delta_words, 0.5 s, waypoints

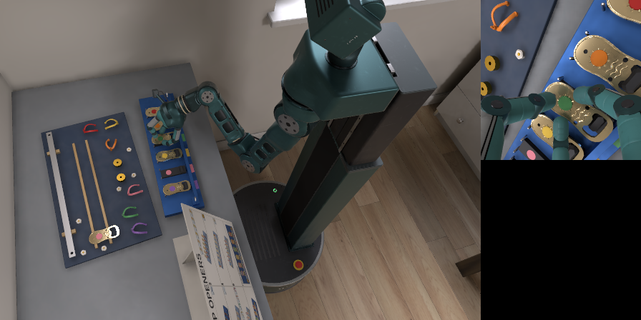R -184 1072 687, -43 89 -14, 86 45 25, 27, tips 0 -15 149, 21 12 152, -23 13 152. Base. Camera 1135, 7 87 49, 100 -9 0

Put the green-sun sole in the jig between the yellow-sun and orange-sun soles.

R right 1 down 13 near 1 tipaway 2 tipright 1 close 16t500500500i488493495m512493495 B500500500
